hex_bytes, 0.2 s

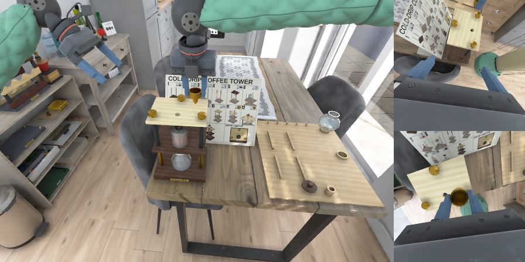R -4 291 508, 3 99 17, 99 -1 -14, 39. L -263 250 565, 64 76 -5, -8 0 -100, 110. Base. Camera 647, 0 66 75, 100 0 0

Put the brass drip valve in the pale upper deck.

79E60886382381575BB4380080080080080080000A800800800
